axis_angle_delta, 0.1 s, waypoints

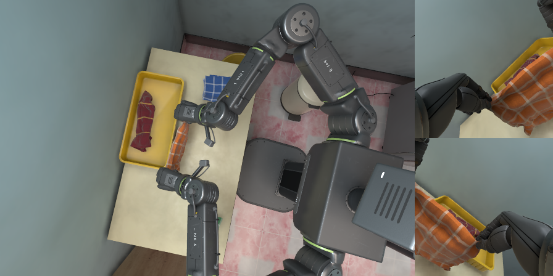R 558 -106 217, 17 0 -99, 99 1 17, 0, tips 12 33 105, 18 41 105, 4 42 106, -11 38 102, -23 40 92. L 556 83 218, 17 1 -98, -98 -1 -17, 0, tips 13 -36 105, 19 -44 106, 6 -42 105, -10 -38 102, -23 -40 92. Base. Camera 443 -5 995, 2 -7 -100, -96 -27 0

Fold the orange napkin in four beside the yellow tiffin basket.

right position: -2.0 0.0 -1.6; rotation: -0.42 0.89 -0.19 0.3; thumb: 0.5 3.3 -1.8; index: -0.2 -1.8 -0.9; middle: 0.0 -1.0 -0.5; ring: 0.0 0.0 0.0; little: 0.0 0.0 0.0
left position: -2.0 0.0 -1.7; rotation: -0.39 0.92 0.00 0.8; thumb: 0.4 -3.2 -1.7; index: -0.4 1.8 -0.9; middle: -0.2 0.9 -0.5; ring: 0.0 -0.1 0.0; little: -0.1 0.0 0.0
base: 0.0 0.0 0.0
